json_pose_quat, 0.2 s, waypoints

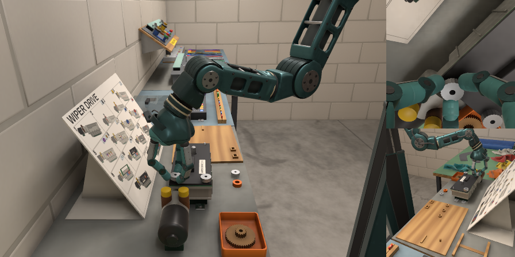R 402 341 960, 0 0 -100, -81 -58 0, 19, tips 0 -17 152, 16 9 153, -16 9 153. Base. Camera 124 873 1329, 36 -85 -39, -92 -39 -2
{"arm": {"position": [0.402, 0.341, 0.960], "rotation": [0.002, 0.889, -0.457, 0.001], "gripper": 0.019, "thumb": [0.000, -0.017, 0.152], "index": [0.016, 0.009, 0.153], "middle": [-0.016, 0.009, 0.153]}, "base": [0.000, 0.000, 0.000]}

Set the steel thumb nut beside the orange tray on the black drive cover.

{"arm": {"position": [0.402, 0.341, 0.957], "rotation": [0.001, 0.793, -0.610, 0.000], "gripper": 0.004, "thumb": [0.000, -0.006, 0.147], "index": [-0.003, 0.003, 0.143], "middle": [0.005, 0.000, 0.141]}}
